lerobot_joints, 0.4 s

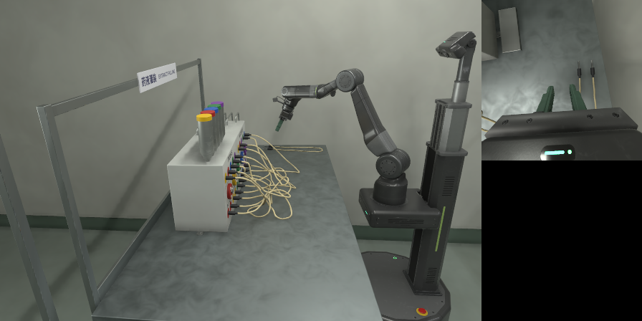R joints 37 40 55 15 63 -36, 589 -415 160, 43 -3 -90, -9 -100 0, 30. Torso joints 340. Base. Camera 566 1484 686, 12 -93 -36, -99 -11 -5
{"j1.pos": 37.2, "j2.pos": 39.9, "j3.pos": 55.4, "j4.pos": 15.1, "j5.pos": 63.4, "j6.pos": -36.2, "grip.pos": 28, "t1.pos": 339.7, "forward.pos": 0.0, "left.pos": 0.0, "turn_left.pos": 0.0}

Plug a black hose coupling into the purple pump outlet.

{"j1.pos": 40.9, "j2.pos": 56.0, "j3.pos": 33.0, "j4.pos": 12.8, "j5.pos": 72.2, "j6.pos": -36.0, "grip.pos": 28, "t1.pos": 339.6, "forward.pos": 0.1, "left.pos": -0.1, "turn_left.pos": 0.0}
